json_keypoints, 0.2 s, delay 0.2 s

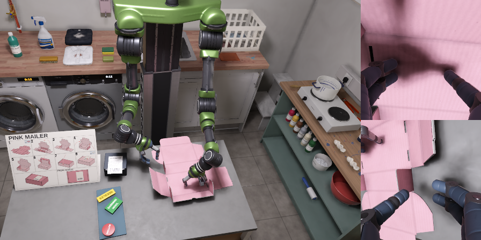R 450 -176 100, 28 36 -89, -6 -92 -40, 34, tips 0 -26 145, 12 25 147, -12 25 147. L 602 27 20, -4 1 -100, -5 -100 -1, 70, tips 0 44 146, 12 -43 146, -12 -42 147. Base. Camera 1364 -410 1354, -66 27 -70, 28 95 9
{"right": {"points": [416.4, -219.9, 206.7, 451.6, -151.4, 110.8, 448.3, -201.0, 89.4], "thumb": [0.0, -26.3, 145.2], "index": [11.5, 25.0, 146.5], "middle": [-11.5, 24.8, 146.7]}, "left": {"points": [606.8, 25.9, 139.5, 599.6, -17.9, 19.3, 603.8, 71.7, 19.9], "thumb": [0.0, 44.1, 145.7], "index": [11.5, -43.1, 146.3], "middle": [-11.5, -42.5, 146.5]}, "base": [0.0, 0.0, 0.000]}

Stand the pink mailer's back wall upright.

{"right": {"points": [366.4, -176.1, 184.9, 434.7, -124.8, 96.3, 433.9, -177.3, 82.1], "thumb": [0.0, -26.6, 145.3], "index": [11.5, 25.3, 146.5], "middle": [-11.5, 24.1, 146.6]}, "left": {"points": [606.1, 26.0, 129.2, 597.6, -18.6, 8.7, 601.5, 74.7, 10.1], "thumb": [0.0, 47.8, 145.4], "index": [11.5, -43.3, 147.5], "middle": [-11.5, -42.4, 146.3]}}
